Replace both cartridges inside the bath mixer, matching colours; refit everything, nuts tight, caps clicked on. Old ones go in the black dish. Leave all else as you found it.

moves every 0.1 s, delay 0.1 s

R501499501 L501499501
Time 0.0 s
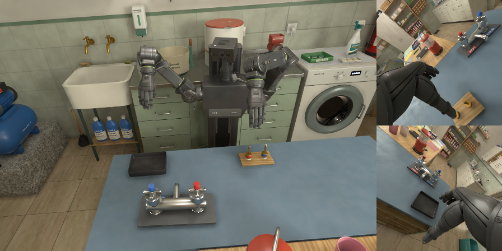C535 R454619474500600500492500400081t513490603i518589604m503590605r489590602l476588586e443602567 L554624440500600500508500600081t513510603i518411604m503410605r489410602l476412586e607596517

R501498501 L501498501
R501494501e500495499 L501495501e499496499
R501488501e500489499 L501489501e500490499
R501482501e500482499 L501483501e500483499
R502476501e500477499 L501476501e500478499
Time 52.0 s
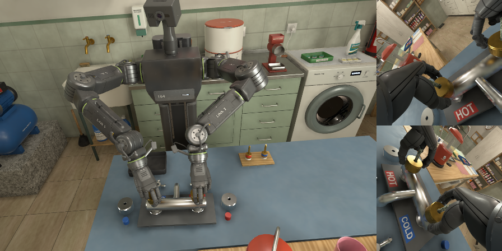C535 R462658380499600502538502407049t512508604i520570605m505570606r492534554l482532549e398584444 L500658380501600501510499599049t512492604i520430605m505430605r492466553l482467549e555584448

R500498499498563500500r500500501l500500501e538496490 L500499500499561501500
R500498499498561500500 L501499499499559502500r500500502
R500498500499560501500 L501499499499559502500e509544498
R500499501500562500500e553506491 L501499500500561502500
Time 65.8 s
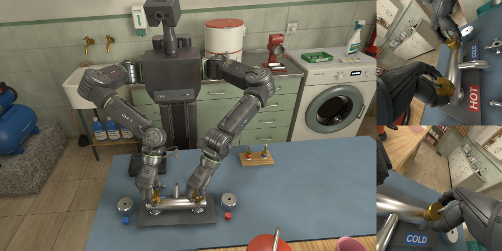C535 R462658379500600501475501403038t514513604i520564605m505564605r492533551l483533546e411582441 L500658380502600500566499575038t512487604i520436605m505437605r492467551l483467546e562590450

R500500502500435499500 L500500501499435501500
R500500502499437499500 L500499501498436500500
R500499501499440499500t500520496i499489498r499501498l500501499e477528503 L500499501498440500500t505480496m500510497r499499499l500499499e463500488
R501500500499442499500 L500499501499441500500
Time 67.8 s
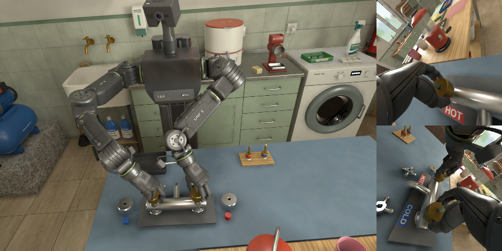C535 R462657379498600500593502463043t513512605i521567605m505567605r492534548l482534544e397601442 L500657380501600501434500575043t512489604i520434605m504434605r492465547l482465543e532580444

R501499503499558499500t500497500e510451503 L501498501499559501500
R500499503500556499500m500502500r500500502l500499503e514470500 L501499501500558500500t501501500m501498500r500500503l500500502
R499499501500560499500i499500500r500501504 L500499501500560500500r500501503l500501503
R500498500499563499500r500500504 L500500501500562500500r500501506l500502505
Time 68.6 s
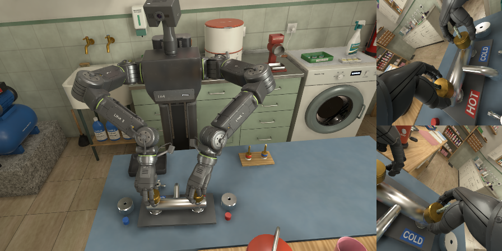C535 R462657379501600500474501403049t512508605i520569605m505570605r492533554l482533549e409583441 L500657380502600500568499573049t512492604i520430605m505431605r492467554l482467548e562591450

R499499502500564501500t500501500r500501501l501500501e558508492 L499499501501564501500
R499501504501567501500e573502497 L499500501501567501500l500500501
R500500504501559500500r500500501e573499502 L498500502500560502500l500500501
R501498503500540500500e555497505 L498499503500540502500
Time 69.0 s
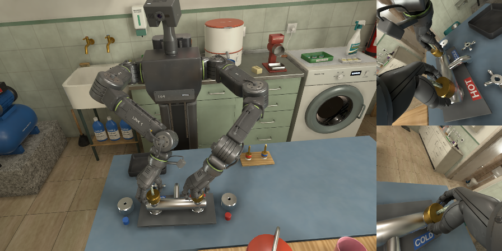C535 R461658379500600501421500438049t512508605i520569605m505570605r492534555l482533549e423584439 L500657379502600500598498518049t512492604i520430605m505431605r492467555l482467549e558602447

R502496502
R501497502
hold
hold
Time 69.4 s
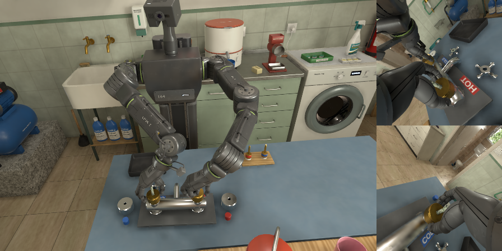C535 R462657379500600500408500460048t512509605i520569605m505570605r492533555l482533550e437582441 L500657380500600500600500493049t512492604i520430605m505431605r492467555l482467550e548605444

hold
hold
R499500502t500505500i500495500m500495500 L500500502t501495500i500505500m500505500
R499501502
Rt500505500i500495500m500495500 L500501502t500495500i500505500m500505500
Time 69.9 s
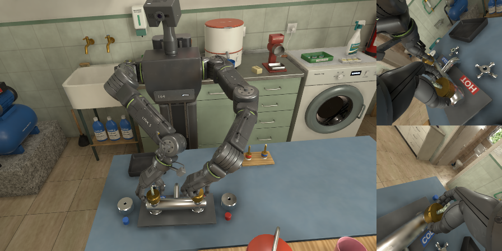C535 R462657379500600500408500460044t512511605i520567605m505567606r492533555l482533550e437582441 L500657380501600500600499493044t512489604i520433605m505433605r492467555l482467550e548605444

Rt500499500i500495500m500495500 Lt500501500i500505500m500505500
Ri500501500m500494500 Lt500496500i499502500m500502499
R499500501500496500500t500504499i500499500m500498499 L499500501499496500500t501488498i499505499m500505498r500499498l500500499
R500500501500478500500t501514498i500496499m500497498r500501498l500500499e480495499 L500500501499477500500t502480497i499508499m500508498r500500497l500500498
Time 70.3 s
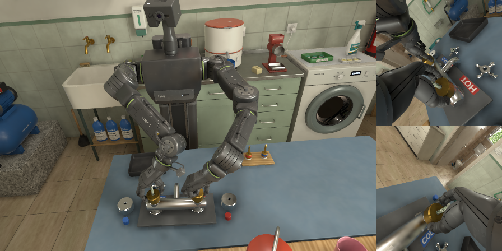C535 R462658379500600500408500460042t512510605i520565605m505563606r492533555l482533550e437583441 L499657380501600500600499493040t512489605i520435605m505436605r492467555l482467550e548605444

R500500501500456500500t501521497i499491499m500493498r500500497l500500498e461490498 L500500501499456500500t502479496m500508498l501500498
R500499501500441500500t501518497i499492499m500493498e439496498 L500499501500441500500t501479496i499510499m500509498r500500498l501500498
R500499500500436499500t501519497i499491499m500491498r500500498l501500498e431505500 L499499502500436501500i498511498m500510498r500500498l501500498
R500499500500437499500r500500498l501500498 L499499502499438502500t501481496r500500498l500500498
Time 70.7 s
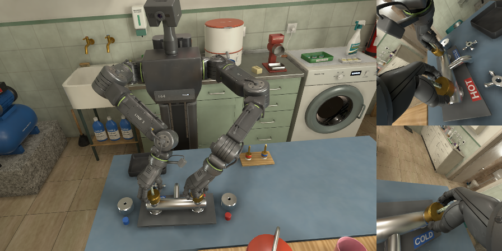C535 R462658379499600501444500417039t514513604i520565605m505564605r492534552l482533547e420580440 L500657379502600500588498548038t513486604i521436605m505436605r492466552l483467547e561598449

R500499500499441499500t500518496r500500498 L499499502499442502500r500500498l500500498
R501499501499442499500t500519496r500500498l500500498 L500500503500443502500e486463500
R501499501500439499500 L500500502500439501500t503479496r500499498l500500498e481483495
R501499502501436499500r500500498l500500498 L500500501499435501500
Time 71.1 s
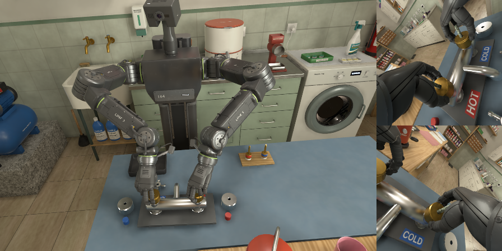C535 R462658379500600501509501400038t513513604i520564605m505564605r492534550l482533545e404582443 L500657380501600501539499592038t511486604i520436605m505436605r492466549l482467545e559585450

R501499501500437499500 L500499501498436500500
R501499501499441499500 L500499501498440500500e461500487
R501499500499443499500t501517497i499490498m500490497r500501499l500501499 L500499501499441500500t504480496r499499499l500499499e454500487
R501499501499441499500 L500499501500439500500
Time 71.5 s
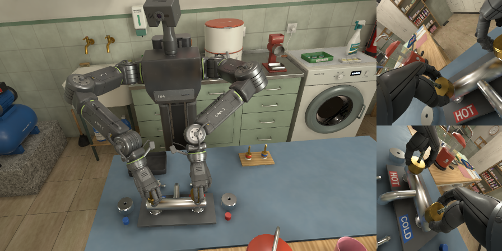C535 R462658379499600501571501429038t512514604i520565605m505564605r492534548l482533544e395590444 L500657380500600500470500595038t511487604i520436605m505436605r492465548l482467544e549584446

R501499501500436499500 L501500502500436500500e440504489
R501499502500432499500 L501501503501433499500e428502493
R501499502500440498500m500491498r499501499l500501500 L500500503501441499500e426498498
R501499503500460498500 L499499502500460499500
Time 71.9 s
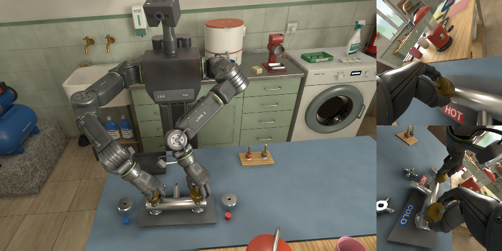C535 R462657379499600501599501485038t513513604i520565605m505564605r492534548l482534543e398602442 L500657380500600500419500559038t513487605i520437605m505438605r491465548l482466543e535584444

hold
hold
hold
hold
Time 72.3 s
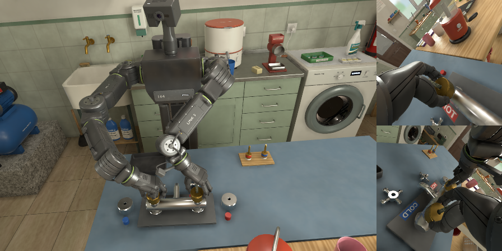C535 R462657379500600501599500510038t512513604i520564605m505564605r491535547l482535543e406606439 L500657380501600499407501537038t511487604i520437605m505437605r491465548l482466543e522583444

Rt501515497i499492499m500492498r500501500 L500499502t504483497i499507499m500507498r500499499l500499500
R501498502499504500500t500506500i500497500m500497500 L500498502501503501500t501494499i500503499m500503499
R500498501499522501500t500499500i500501500m500501500r500499500 L500498501501522501500t500501500i500499500m500499500r500501500l500501500
R499498501499544501500t500499500i500501500r500499500e463481511 L500499501501544500500t500501500i500499500m500499500r500501501l500501500e540491501
R499498501500560501500t501499500i500502500m500502500 L499499501501560500500t500501500i500498500m500498500e561499502
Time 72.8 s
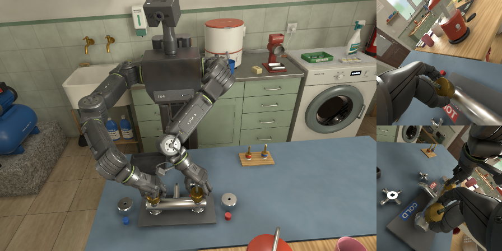C535 R462657379499600500600501498041t511512605i520566605m505565606r491535548l482535543e401604441 L500657379500600500412500547041t512489604i520436605m504436606r491465547l481466543e527581444

R500498502499566499500t501498500i500502500m500502500 L499499502500566500500t499501500i500497500m500498500e572510504
R501498502499564498500t500496500i500503500m500503500 L500498501500564501500t499503500i500496500m500496500
R501498503499559498500t500497500m500503500e510451503 L501499501500560501500
R500499503500557499500i500501500r500500502l500500501e515470500 L500499501500558501500t500501500m500497500r500500502l501501502
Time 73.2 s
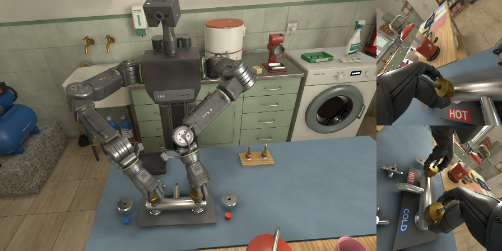C535 R462657379499600500573501432047t512509605i520569605m505568606r491535548l482535543e396587444 L500657379500600500466500594047t511491604i520432605m504432606r491465548l481466543e548582446

R499499502500560499500t501500500r500499503l501498503 L500500502500560500500t501500500m501498500r500501503l501501504
R500499500499563499500l500498504 L500499501500562500500t501499500m501499500
R500498499498563500500r500499505l500499502 L500499501500562501500t501499500r500501505
R500498500498561500500r500500504l500500501 L501499500499560501500l500500501e520530503
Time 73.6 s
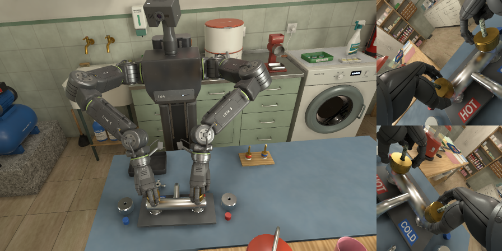C535 R462657379500600502524502403049t512509605i520570605m505570606r492534550l482533546e400583443 L499657380501600501525499597049t512492604i520431605m505430606r491466551l482467546e557584449

R500498501499560501500l500500501 L501499499499559501500l500500501
R500499502500562501500r500500502e553506490 L500499500499561501500l500500501
R500500502500564501500l500500501e560509492 L499499501501564502500r500500501l501500501
R499501503501568501500r500500501l501500501e574503498 L499499502501567502500l501500501
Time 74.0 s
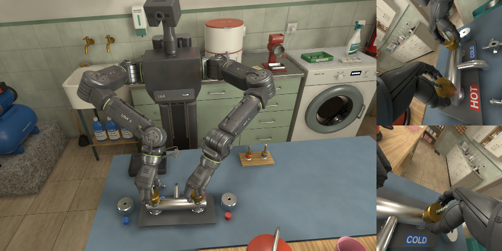C535 R462657379501600500456500410049t512509605i520570605m505570606r492534554l482533547e413583440 L500657379502600500580498559048t512491604i520431605m505430606r492467554l482467548e562595449

R500500503500557501500l501500501e572499503 L498499502500558502500l500500501
R501497503500537500500l500500501 L498499503500537502500l500500501
Rl500500502 L498499503500517501500l500500501
Rt500501500 L499499503l500500501
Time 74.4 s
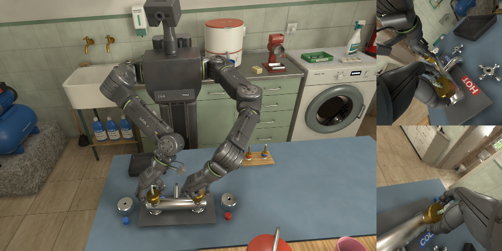C535 R462657379500600500409500458049t512508605i520570605m505570606r492534555l482533549e436582441 L500657379499600500600501495048t512491604i520431605m505430606r492467555l482467549e549605444

hold
hold
hold
hold
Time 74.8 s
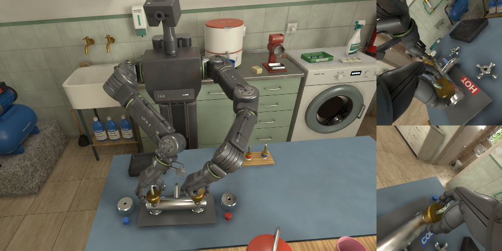C535 R462657379500600500408500460048t512509605i520570605m505570606r492534555l482533550e436583441 L500657379500600500600500493048t512491604i520431605m505430606r492467555l482467550e548606444

hold
R500500502
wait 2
Rt500505500i500495500m501495500 L500500502t500495500i500505500m500505500
R500500501
Rt500505500i500495500m500495500 Lt500495500i500505500m500505500
Rt500499500i499500500m500494500 L500500502t500501500i499500500m500506500
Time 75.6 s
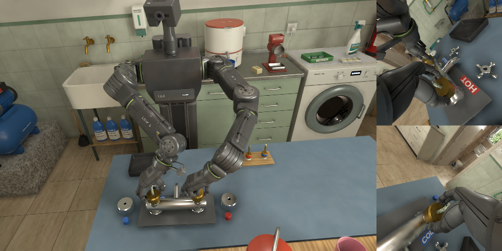C535 R462657379500600500408500460042t512512605i520566605m506566606r492534555l482533550e436583441 L500657380500600500600500493042t512489605i520434605m505434606r492467555l482467550e549606444

Rt501504500i499498500m500497499 Lt501497500i499501500m500502499
R499500501500497500500t501512498i499494499m500495498r500500498l500500498 L500500502499497500500t501489498i499505499m500505498r500499499l501500499
R499500501500478500500t502520496i499491498m500492497l501500498e480495499 L500500502499478499500t502481497i500509499m500507498r500500497l501500498
R499500501500457500500t501520496i499491499m500491498r500500497e460490499 L500499502499456499500t501480496i500510499m500509498
R500500501500441500500t501521496i499489499m500490498l501500498e442494499 L500499502500440500500t502480496i499511498m500510497l501500498
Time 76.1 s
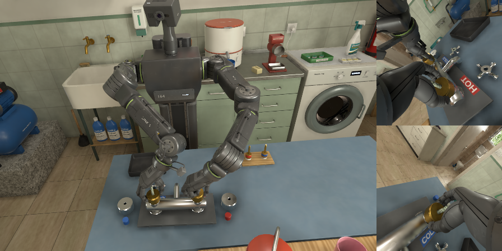C535 R462658379500600501414500449039t513513604i519565605m505564605r492534554l482533549e431581441 L500657379501600499600499505038t512487604i520435605m505436605r492466553l482467548e555604446

R500499501500436499500r500500498e434501501 L500499502500435501500r500500498l501500498
R501499501500437499500t501520496r500500498l500500498e434511503 L499499502499438502500m500511497r500500498e510449508
R500499501499440499500r500500498l500500498 L500499502499442502500r500500498l500500498
R501499501499442499500 L500499503499444501500e487464500
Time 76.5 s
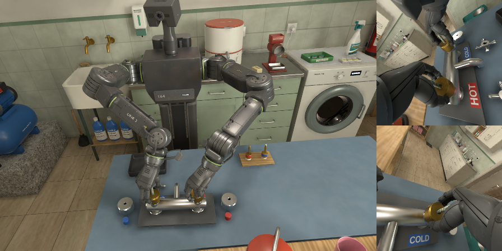C535 R462657379500600501459501409038t513514604i519565606m505564605r492533551l483533547e415581441 L500657380502600500577498563038t511487604i521436605m505436605r492467551l483467546e562594450

R501500501500439499500i500489498r500500498l500500498 L500499503500440501500t504480496m499510498r500500498l500500498e483483496
R501500501500436500500 L500499502499435501500
R501500501500437500500 L500499502498435500500
R501499501499440499500r500501499l500501499 L500499502498438500500m500511497r500499499l500499499
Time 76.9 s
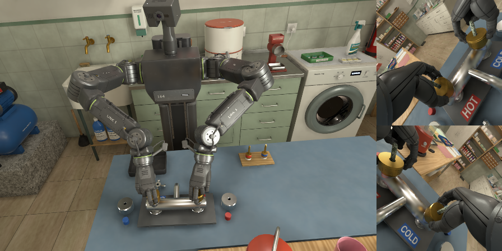C535 R462657379499600501537501407038t512514604i521564606m505564605r492533549l482533544e398585444 L500657380500600501511499599038t511486604i520435605m505436605r492467549l482467544e555584448

R501499501500440499500e484551499 L500499502499439499500e452500487
R501499501500438499500 L500499502499437500500
R501500501500434499500 L501499502500434499500e435502489
R501500502500431498500i498491498r500501499l500501499 L501500503501432499500r500499499l500499500e424499494
